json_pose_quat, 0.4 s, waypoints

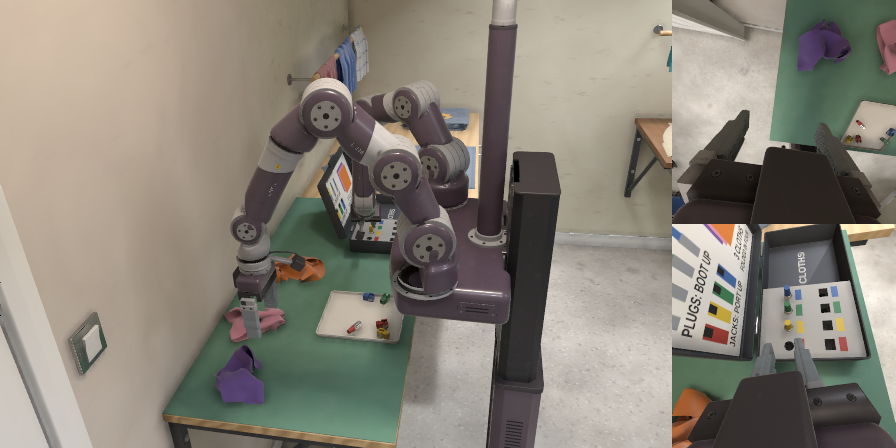R 324 -493 121, 12 -69 -72, -99 -16 -1, 29. L 390 268 291, 0 0 -100, 0 -100 0, 94. Base. Camera -45 1204 1040, 24 -85 -47, -97 -24 -6
{"right": {"position": [0.324, -0.493, 0.121], "rotation": [0.241, 0.705, -0.601, 0.288], "gripper": 0.029}, "left": {"position": [0.390, 0.268, 0.291], "rotation": [0.000, 1.000, 0.000, -0.002], "gripper": 0.094}, "base": [0.000, 0.000, 0.000]}

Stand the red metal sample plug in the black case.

{"right": {"position": [0.322, -0.412, 0.126], "rotation": [0.114, 0.853, -0.463, 0.211]}, "left": {"position": [0.391, 0.268, 0.291], "rotation": [0.000, 1.000, 0.000, 0.000]}}
